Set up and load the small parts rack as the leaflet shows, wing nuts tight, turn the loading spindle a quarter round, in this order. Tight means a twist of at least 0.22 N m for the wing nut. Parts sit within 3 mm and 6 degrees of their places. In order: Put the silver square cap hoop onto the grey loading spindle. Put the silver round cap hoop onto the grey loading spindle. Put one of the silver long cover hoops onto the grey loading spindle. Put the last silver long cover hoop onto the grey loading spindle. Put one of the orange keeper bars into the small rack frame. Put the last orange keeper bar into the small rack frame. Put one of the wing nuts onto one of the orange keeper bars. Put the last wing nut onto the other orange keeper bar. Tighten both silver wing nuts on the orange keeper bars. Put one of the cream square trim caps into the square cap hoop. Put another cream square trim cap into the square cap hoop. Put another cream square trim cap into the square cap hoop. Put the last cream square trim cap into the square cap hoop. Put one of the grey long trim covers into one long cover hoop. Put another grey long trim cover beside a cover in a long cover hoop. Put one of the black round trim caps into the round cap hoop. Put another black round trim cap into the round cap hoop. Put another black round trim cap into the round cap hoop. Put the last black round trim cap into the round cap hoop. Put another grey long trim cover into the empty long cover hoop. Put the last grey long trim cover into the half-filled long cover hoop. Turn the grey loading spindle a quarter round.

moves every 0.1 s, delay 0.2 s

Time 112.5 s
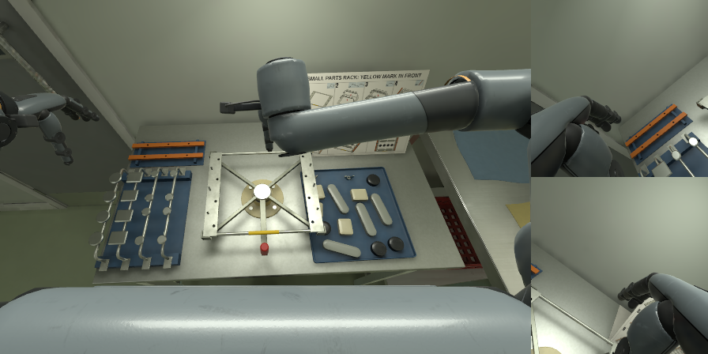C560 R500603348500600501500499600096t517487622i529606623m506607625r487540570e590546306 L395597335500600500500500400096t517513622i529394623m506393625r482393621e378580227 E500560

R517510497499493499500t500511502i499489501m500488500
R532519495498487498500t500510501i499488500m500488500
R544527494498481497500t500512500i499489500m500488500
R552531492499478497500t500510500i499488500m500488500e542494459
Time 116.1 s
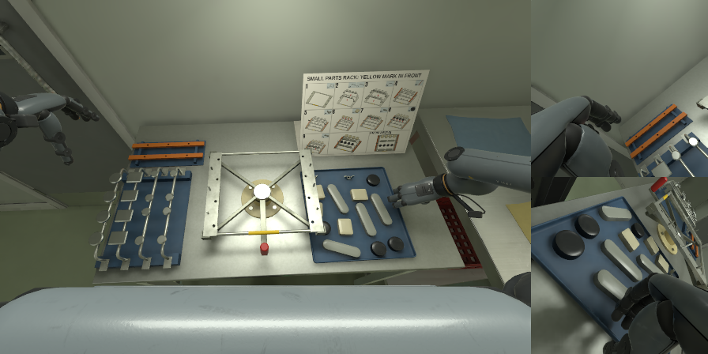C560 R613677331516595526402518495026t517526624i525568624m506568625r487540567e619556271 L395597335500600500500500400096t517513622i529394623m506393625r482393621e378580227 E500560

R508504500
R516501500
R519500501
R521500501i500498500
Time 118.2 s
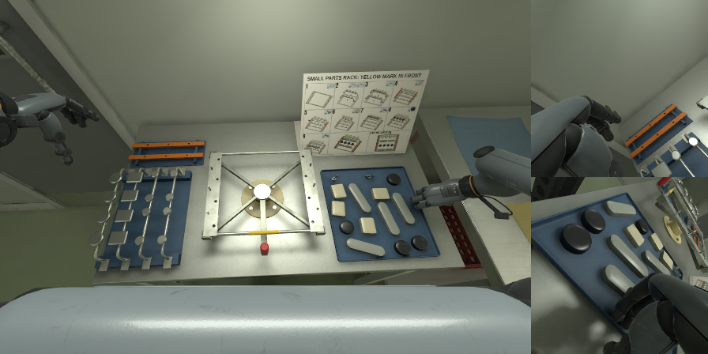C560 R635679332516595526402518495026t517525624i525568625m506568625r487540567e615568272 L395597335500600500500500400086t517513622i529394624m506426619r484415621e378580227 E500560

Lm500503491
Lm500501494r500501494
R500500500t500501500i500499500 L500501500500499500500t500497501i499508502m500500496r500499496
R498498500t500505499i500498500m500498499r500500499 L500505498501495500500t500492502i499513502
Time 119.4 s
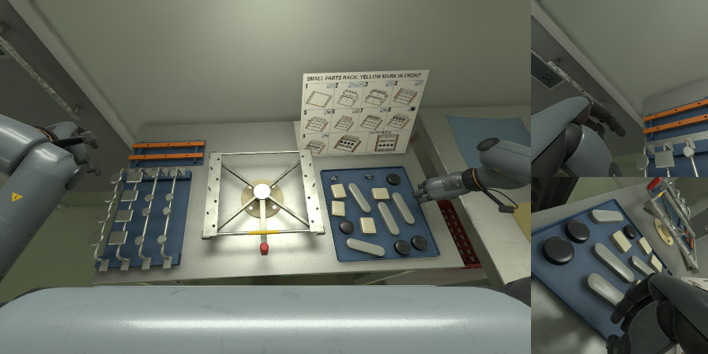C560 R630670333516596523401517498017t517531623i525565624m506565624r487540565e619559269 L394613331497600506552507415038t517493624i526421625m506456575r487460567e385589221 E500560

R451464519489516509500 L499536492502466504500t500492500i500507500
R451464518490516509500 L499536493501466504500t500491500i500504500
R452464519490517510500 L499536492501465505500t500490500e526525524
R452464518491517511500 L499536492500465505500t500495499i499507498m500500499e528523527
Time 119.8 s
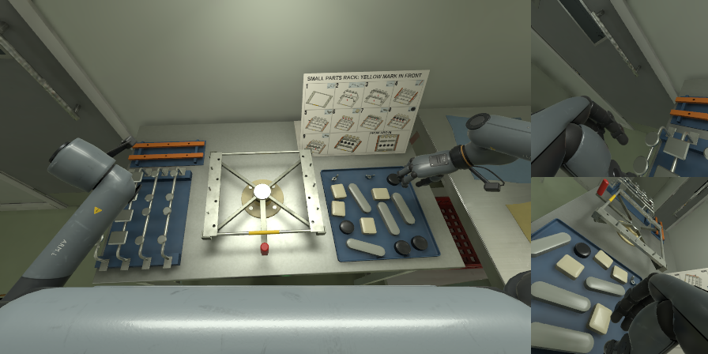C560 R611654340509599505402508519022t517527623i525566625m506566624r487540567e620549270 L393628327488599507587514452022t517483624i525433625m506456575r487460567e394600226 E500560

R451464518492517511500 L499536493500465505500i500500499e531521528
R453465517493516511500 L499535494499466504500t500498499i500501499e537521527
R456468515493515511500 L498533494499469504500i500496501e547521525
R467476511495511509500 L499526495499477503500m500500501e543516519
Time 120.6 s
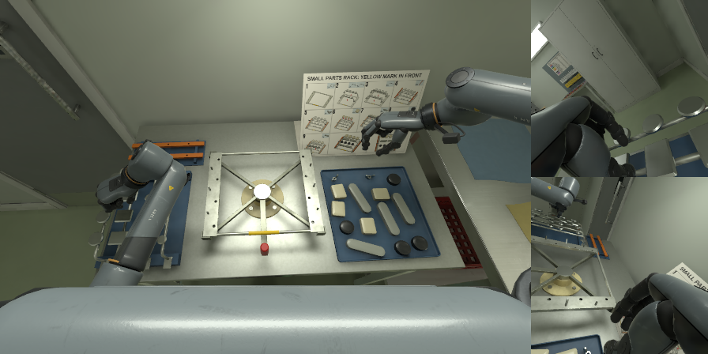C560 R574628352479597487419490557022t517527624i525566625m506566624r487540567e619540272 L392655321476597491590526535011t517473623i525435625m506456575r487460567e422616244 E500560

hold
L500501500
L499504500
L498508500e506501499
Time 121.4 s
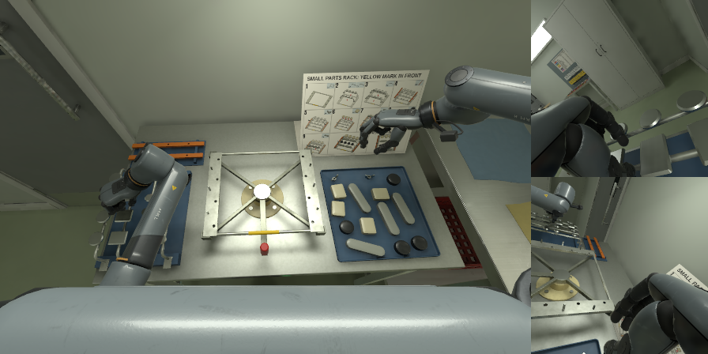C560 R573628352478597487419490558022t517527624i525566625m506566624r487540567e619540273 L392659321476597490589526537011t517473624i525435625m506456575r487460567e426617245 E500560

L500513500
L500510500
hold
L500501500
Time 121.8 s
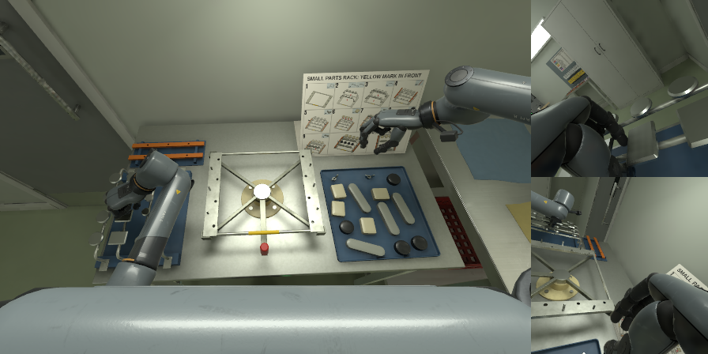C560 R573628352478597487419490558022t517527624i525566625m506566624r487540567e619540273 L392665321476597490589526537011t517473624i525435625m506456575r487460567e428618245 E500560

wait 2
Lt500494500i500505500
hold
Lt500494500i500506500
Lt500494500i500506500
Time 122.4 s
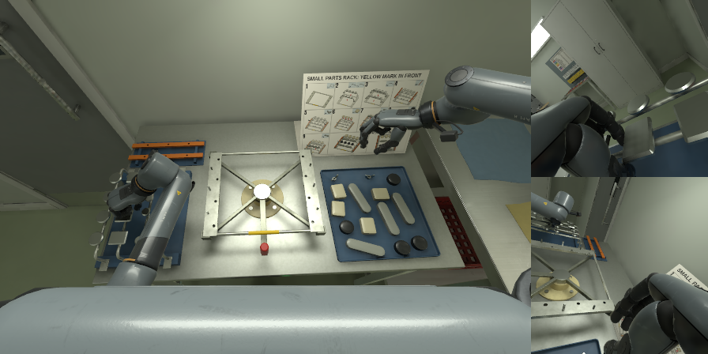C560 R573628352478597487419490558022t517527624i525566625m506566624r487540567e619540273 L392666321476597490589526537010t517472624i525435625m506456575r487460567e428618246 E500560

Lt500494500i500506500
Lt500494500i499506500
Lt500493499i499506499
Lt501497499i500503499
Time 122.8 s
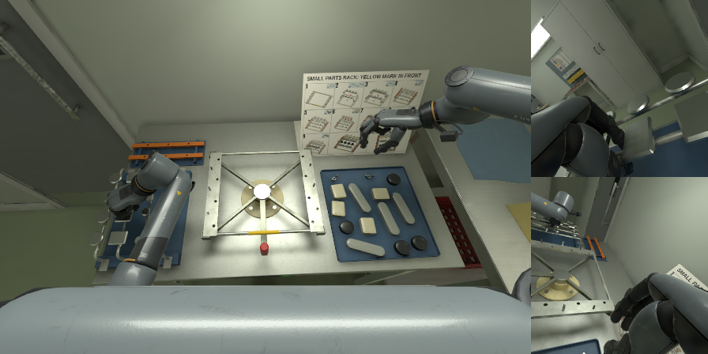C560 R573628352478597487419490558022t517527624i525566625m506566624r487540567e619540273 L392666321476597490589526537000t517465624i524443625m506456575r487460567e428618245 E500560

L500498500t501490496i499509496m500500498r500500498
L500493500t503484494i499515493m500500497r500500497
L500482500t502485494i499513494
L500470500t503484494i499514493m500500497r500500497
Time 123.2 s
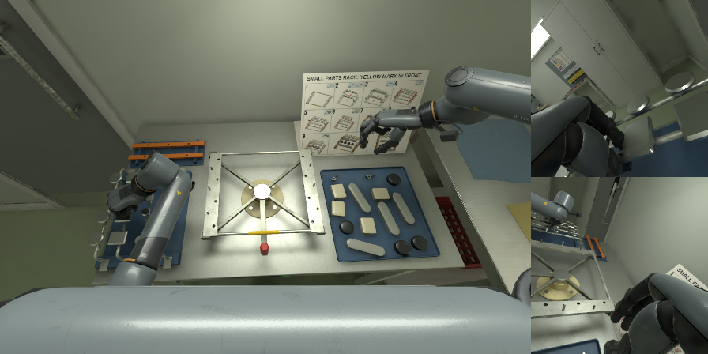C560 R573628352478597487419490558022t517527624i525566625m506566624r487540567e619540273 L392666321476597490589526537000t516462624i524446625m506456575r487460566e428618245 E500560

L502458500500501501500t503483493i499515492m500500497r500500497
L505447502500503501500t504482493i499516492m500500497e510502502
L513446506501506500500m500500497r500500497e524503505
L524454510501509500500m500500497e527503507
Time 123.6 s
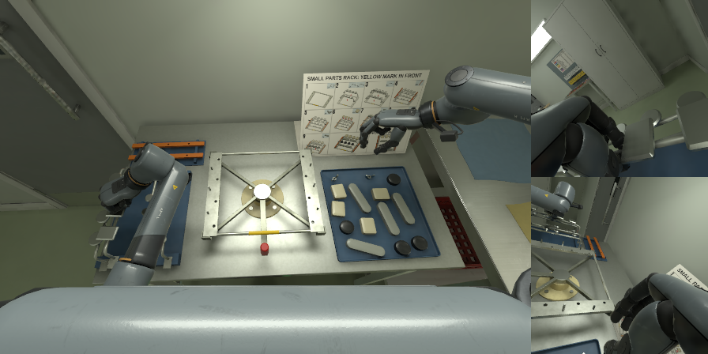C560 R573627352478597487419490558022t517527624i525566625m506566624r487540567e619540273 L392655321476597490590526536000t515460623i524448624m506456571r487460562e427618245 E500560

L537469516501515501500e521502505
L549485523501520500500m500500497r500499497e515501502
L555497526502523500500e510500500
L558502526502524499500e509500500
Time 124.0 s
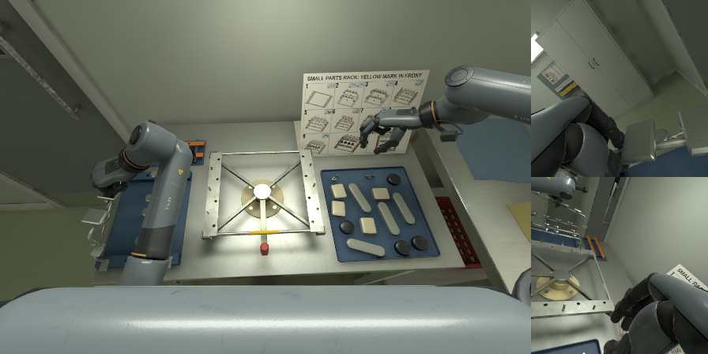C560 R573627352478597487419490558022t517527624i525566625m506566624r487540567e619540273 L402635326475597495594526523000t515459623i524449623m506456567r487460560e437619247 E500560

L558504526502525499500m500499498r500499499
L558503527502525499500
L559503527502525498500
L559504528502525498500
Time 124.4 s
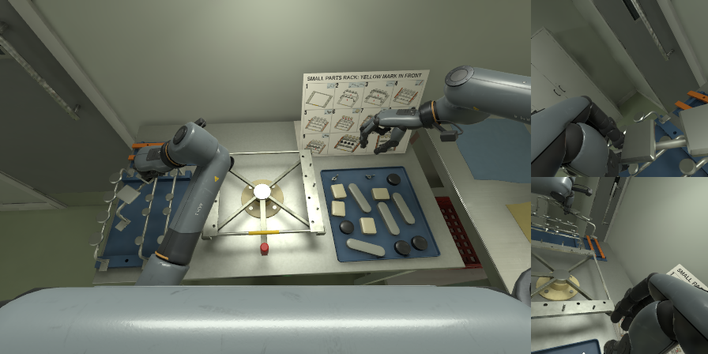C560 R573627352478597487419490558022t517527624i525566625m506566624r487540567e619540273 L426636337475597506596525489000t515459623i524449623m506456565r487458557e441619247 E500560

L559504528502525498500e504498512
L558503527502525498500e497497518
L559503527501526497500e485494528
L559504528501526497500e477490539
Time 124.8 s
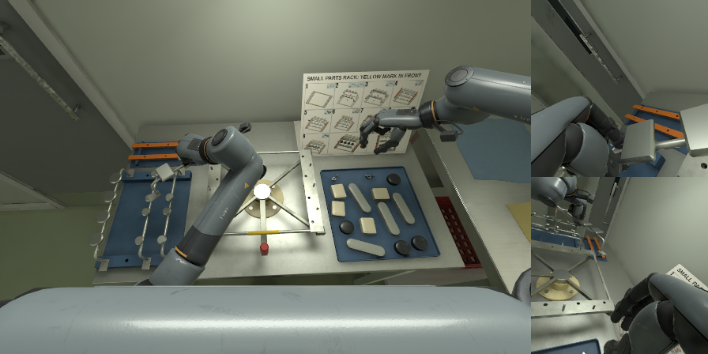C560 R573628352478597487419490558022t517527624i525566625m506566624r487540567e619540273 L451637349481597516586525456000t515459623i524449623m506455564r487458557e444618252 E500560

L557505527501525497500e475485545
L555508526501524497500e482482545
L545509522500520498500e489482537
L532509515500514498500e495486525
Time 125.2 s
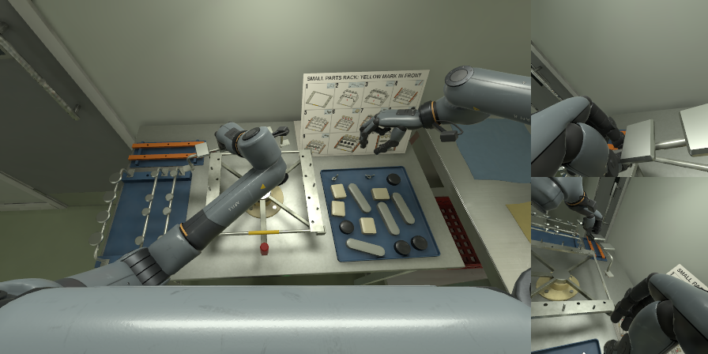C560 R573627352478597487419490558022t517527624i525566625m506566624r487540567e619540273 L477639361490597523565524428000t515459623i524449623m506455564r486458557e437614267 E500560

L517506508500508498500
L506502503
hold
Lt506483494m500500499r500499500
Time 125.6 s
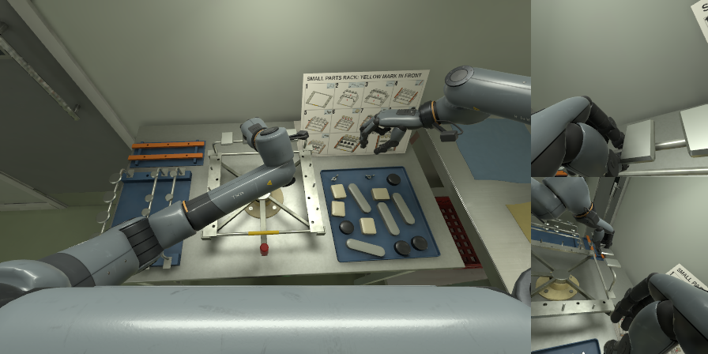C560 R573628352478597487419490558022t517527624i525566625m506566624r487540567e619540272 L491643368497597524548523415000t515459623i524449623m506455564r486458557e435608278 E500560

hold
L500502500500500500500
L500508499500500502500
L499511498
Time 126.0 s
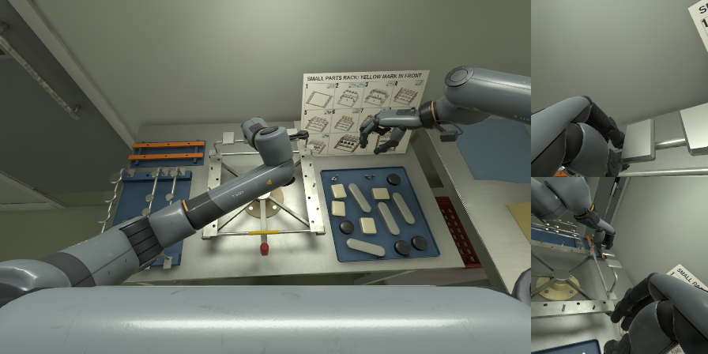C560 R573628352478597487419490558022t517527624i525566625m506566624r487540567e619540273 L492643369498597524548522415000t516459623i524448624m506455563r486457557e435608278 E500560

L499509499500499501500
L500506499
L500502500
hold
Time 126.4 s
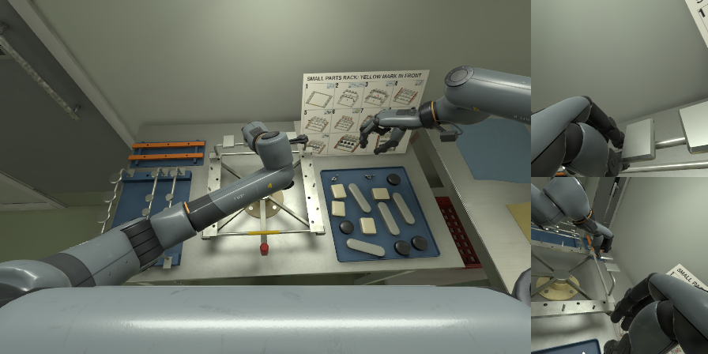C560 R573628352478597487419490558022t517527624i525566625m506566624r487540567e619540273 L492647368496597524548523415000t516459623i524448624m506455563r486457557e435609278 E500560

hold
hold
L500499499500501501500
L500498498499502502500
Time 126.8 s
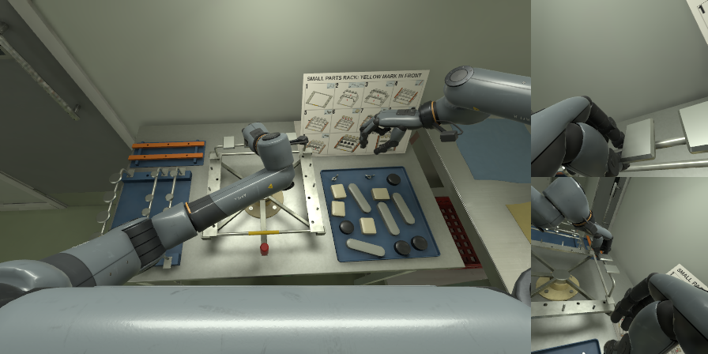C560 R573628352478597487419490558022t517527624i525566625m506566624r487540567e619540273 L492648368496597524548523415000t516459623i524448624m506455563r486457557e436609278 E500560

L500498499499502501500
hold
hold
hold
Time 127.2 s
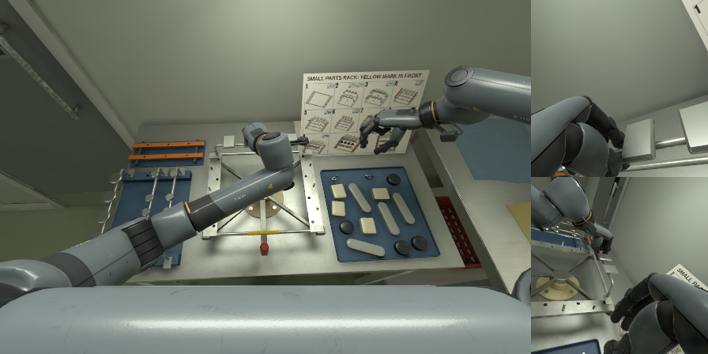C560 R573628352478597487419490558022t517527624i525566625m506566624r487540567e619540273 L492648368494597523546523414000t516459623i524448624m506455563r486457557e435609278 E500560

L500501499501500500500
L500504499
L500506499
L500506500
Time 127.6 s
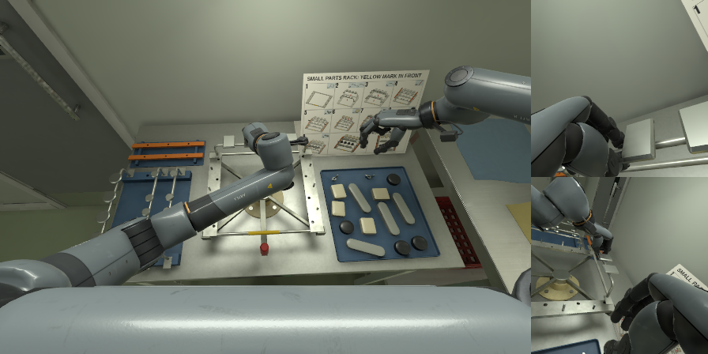C560 R573628352478597487419490558022t517527624i525566625m506566624r487540567e619540273 L492648368495597524546524414000t516459623i524448624m506455563r486457557e435609278 E500560

L500506500
L500507499
L500507499
L500506500
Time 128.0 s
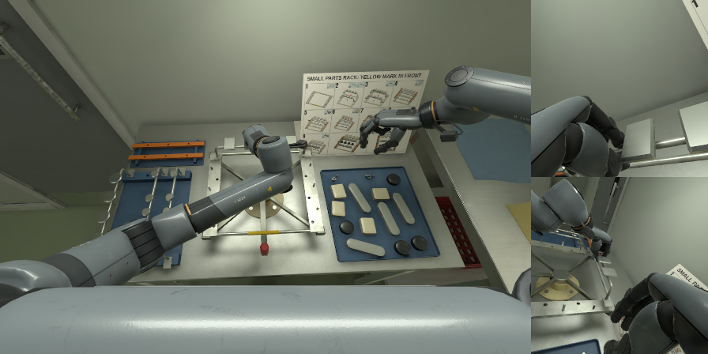C560 R573628352478597487419490558022t517527624i525566625m506566624r487540567e619540273 L492651368495597524546524414000t516459623i524448624m506455563r486457557e436609277 E500560

L500503500
hold
hold
Lt503491497i499508497
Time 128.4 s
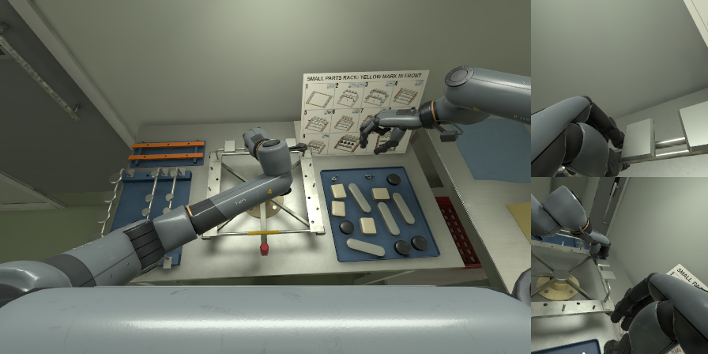C560 R573628352478597487419490558022t517527624i525566625m506566624r487540567e619540273 L492654368495597524546524414000t516459623i524448624m506455563r486457557e436609277 E500560

Lt500501500i500501500
Li500499500
Lt500502500i500499500
Li500498500
Lt500502500i500498500
L500496500t501510500i501490500m500501504r500502504
L500490500t502513500i501490500m500502507r500502506
L500482500m500501508r500502507
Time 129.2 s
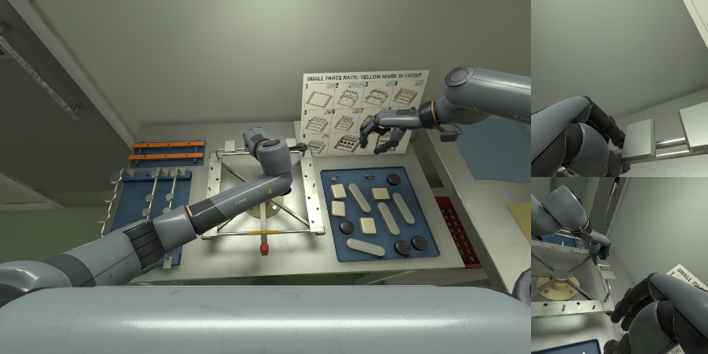C560 R573628352478597487419490558022t517527624i525566625m506566624r487540567e619540273 L492654368495597524546524414000t515462623i524445624m506455563r486457557e436609277 E500560

L500477499t501507500m500500507r500501505e496497505
L499481500t501502500m500500505r500501504
L499490500t500499501m500500503
L500500500m500500502r500500502
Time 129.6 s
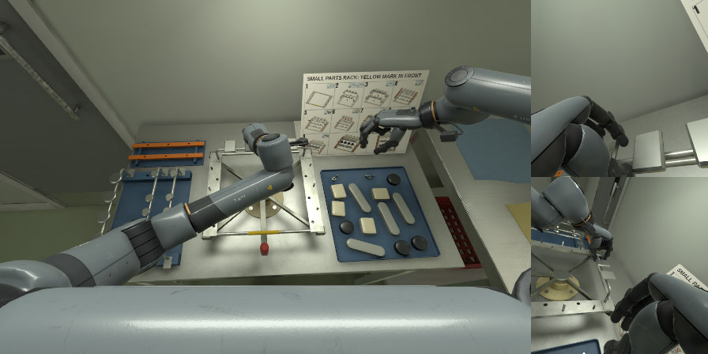C560 R573628352478597487419490558022t517527624i525566625m506566624r487540567e619540273 L492647368495597524546524414012t517474623i525435624m506456571r487459564e435609278 E500560

L500507500t500498500
hold
hold
hold
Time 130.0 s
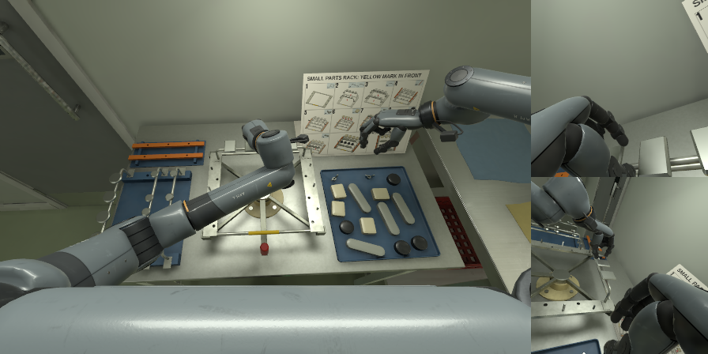C560 R573628352478597487419490558022t517527624i525566625m506566624r487540567e619540273 L492646368495597524546524414011t517474624i525435624m506456575r487460566e435608278 E500560

Li500500501
Lt499504501i501494502m500500504
L500501500t499516502i501484502m500498520
Lt500528501i503469501m500477541
Lt501532499i503468498m500445544
Lt501525497m500446529
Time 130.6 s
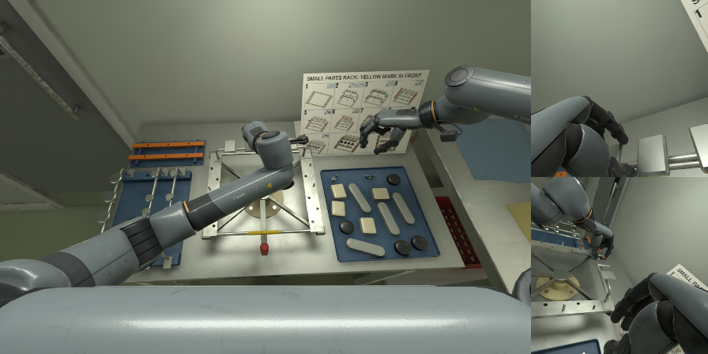C560 R573628352478597487419490558022t517527624i525566625m506566624r487540567e619540273 L492646368495597524546524414018t517477624i526429626m506457581r487460567e435608278 E500560

Lt500516497i501488497m500459510
Lm500480500
hold
hold
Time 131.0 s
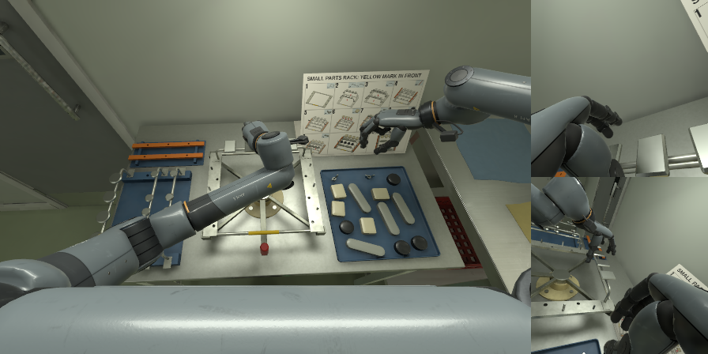C560 R573628352478597487419490558022t517527624i525566625m506566624r487540567e619540273 L492646368495597524546524414093t517510623i529397624m506402625r487460567e435608278 E500560

hold
hold
hold
hold
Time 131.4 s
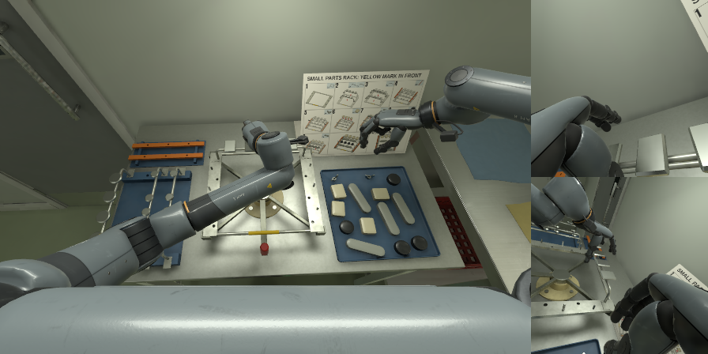C560 R573628352478597487419490558022t517527624i525566625m506566624r487540567e619540273 L492646368495597524546524414096t517513622i529394624m506393625r487460567e435608278 E500560

hold
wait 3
L500498500t500497501i500502501m500501500
L500490499t500488502i499509501m500506500
L498482499t500482502i499511501m500512500
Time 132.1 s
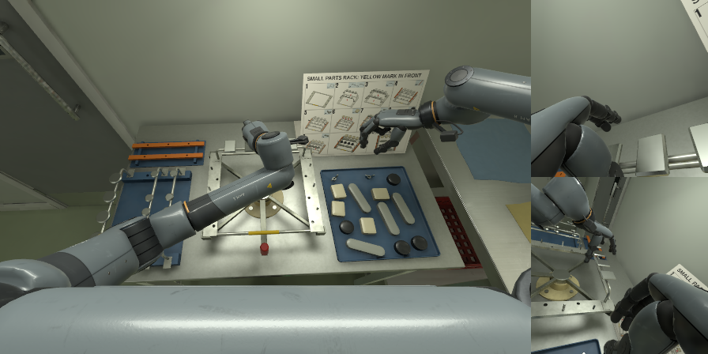C560 R573628352478597487419490558022t517527624i525566625m506566624r487540567e619540273 L492646368495597524546524414096t517513622i529394624m506393625r487460567e435608278 E500560

L490476496500497500500i499511500m500512500
L479476492499494500500t500489500i499511500m500512500
L464487486499490500500t500490500i499512500m500512500
L451499481499486500500t500487500i499512500m500512500e477506481
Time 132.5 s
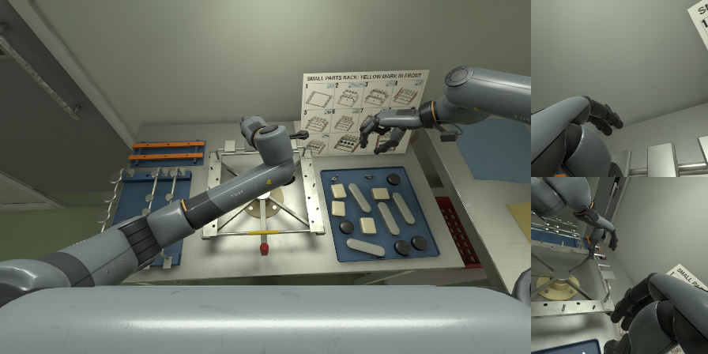C560 R573628352478597487419490558022t517527624i525566625m506566624r487540567e619540273 L490640368495597524547524415076t517497624i528406625m506403624r487460567e434608278 E500560

L444507477498484500500t500486500i499511500m500512500e474506477
L443509477498484501500i499512500m500512500e476505475
L443510478498484501500t500491500i499512500m500512500e478504473
L443510478498483500500t500498500i499506500m500511500e479502472
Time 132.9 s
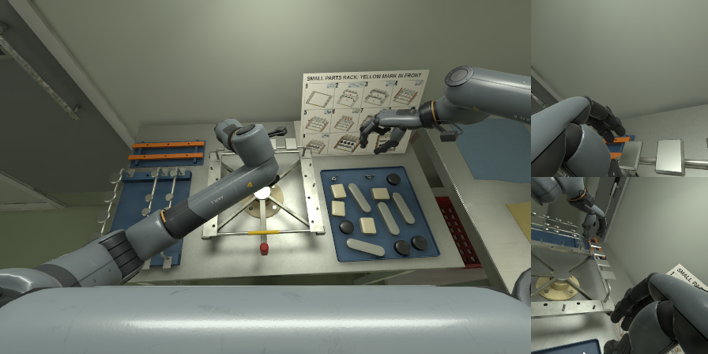C560 R573627352478597487419490558022t517527624i525566625m506566624r487540567e619540273 L471637360491597521562522425049t517484624i527420625m506418625r487460567e425610271 E500560

L443510477498483500500t500497500i500504500m500505500e480501472
L443510477498483500500i500502500m500501500e481500472
L443510477498484500500t500493498i500505499m500502499r500500499e482499473
L442510477498484500500t500498500i500502500m500501500r500501500e483497474
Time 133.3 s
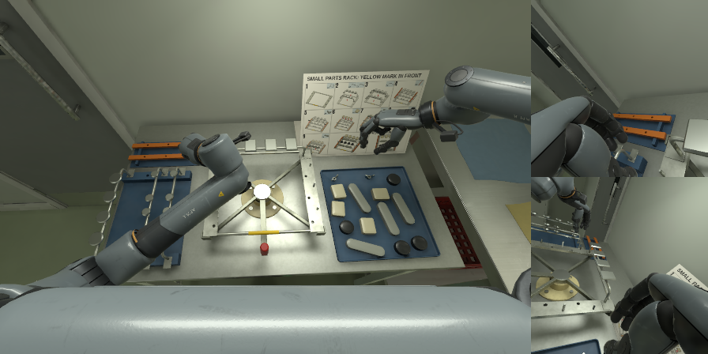C560 R573628352478597487419490558022t517527624i525566625m506566624r487540567e619540273 L446641350487598516578520441030t517477624i526430625m506431625r487460567e415612258 E500560

L442510477498483500500i500499500r500500501e485496474
L443510477498483499500i500498500r500500501e487495476
L444510478498484499500e488495477
L443510478498484500500m500501500e489495479
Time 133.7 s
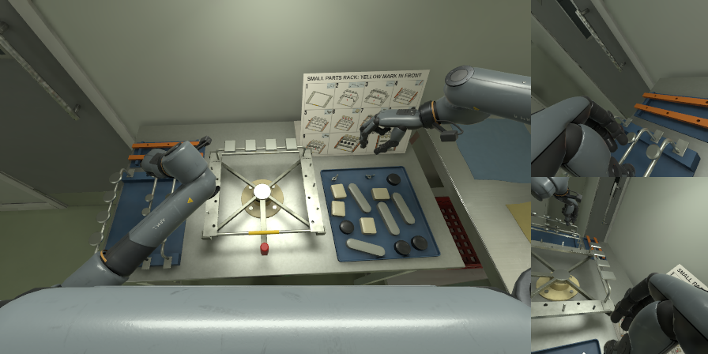C560 R573627352478597487419490558022t517527624i525566625m506566624r487540567e619540273 L422646340485598510591518461025t517474624i525433625m506431624r487460567e408611247 E500560

L443510478498484500500e491495481
L443510477498484499500e492494483
L448511479499485499500e493495486
L454512481499487500500e495496490
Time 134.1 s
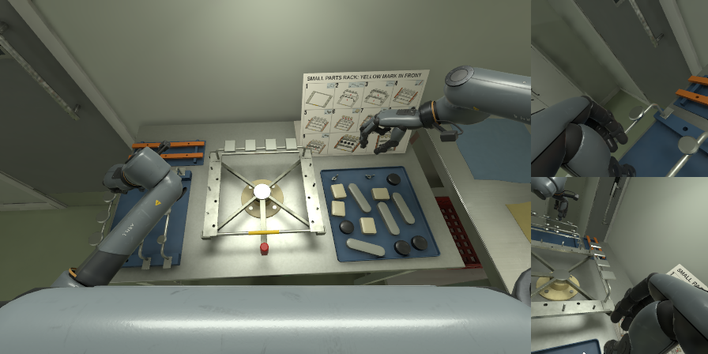C560 R573627352478597487419490558022t517527624i525566625m506566624r487540567e619540273 L397650330485599503597515484026t517475624i525432624m506432625r487460567e403608237 E500560

L469511488499491500500e498498494
R500500500 L483509493500495500500e499499498
L493505497
hold
